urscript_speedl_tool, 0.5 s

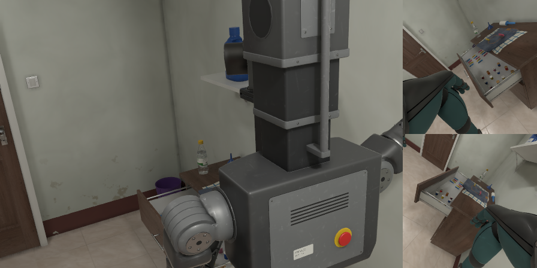R 402 819 1285, 0 100 0, -39 0 92, 96, tips 15 -12 123, 21 106 124, 4 106 125, -13 107 122. L 4 826 1262, 0 100 0, 39 0 -92, 96, tips 15 12 123, 21 -106 124, 4 -106 125, -13 -107 122. Base. Camera 1094, -3 34 94, 100 9 0

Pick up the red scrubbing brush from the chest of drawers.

speedl(in_tool([0.000, 0.000, 0.000, 0.00, 0.00, 0.00]), a=5) # right
rq_move(0) # right
set_thumb([0.000, 0.000, 0.000]) # right
set_index([0.000, 0.000, 0.000]) # right
set_middle([0.000, 0.000, 0.000]) # right
set_ring([0.000, 0.000, 0.000]) # right
speedl(in_tool([0.000, 0.000, 0.000, 0.00, 0.00, 0.00]), a=5) # left
rq_move(0) # left
set_thumb([0.000, 0.000, 0.000]) # left
set_index([0.000, 0.000, 0.000]) # left
set_middle([0.000, 0.000, 0.000]) # left
set_ring([0.000, 0.000, 0.000]) # left
set_base([0.150, 0.007, -0.247])
